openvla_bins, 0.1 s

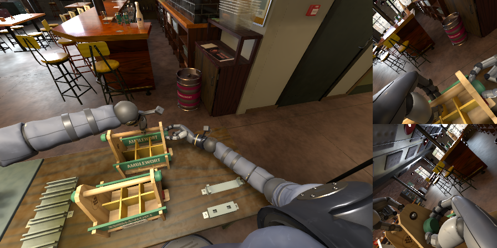R -95 49 694, -97 17 -17, -24 -69 68, 28, tips 15 25 124, 23 68 125, 7 67 125, -10 43 56, -22 42 51. L -195 27 640, 0 70 72, 23 70 -68, 12, tips 15 -31 124, 23 -59 125, 6 -59 125, -10 -42 56, -22 -42 51. Base. Camera 724, 0 -70 -72

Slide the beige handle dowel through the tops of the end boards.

128 128 128 128 128 128 34 128 128 128 128 128 128 128 128 128 128 128 128 128 128 128 131 128 128 128 128 128 0 128 128 128 128 128 128 128 128 128 128 128 128 128 128 128 128 128 128
